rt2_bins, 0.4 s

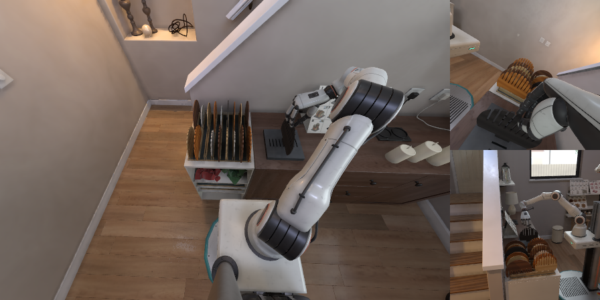R 583 -198 207, -8 12 -99, 8 99 11, 0, tips 21 55 176, 34 76 178, 9 77 178, -14 61 79, -31 60 72. Base. Camera 12 157 811, 54 2 -84, 3 -100 0

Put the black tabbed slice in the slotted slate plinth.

0 128 128 126 128 128 128 254 128 128 128 128 128 128 128 128 128 128 128 128 128 128 128 128 128 128
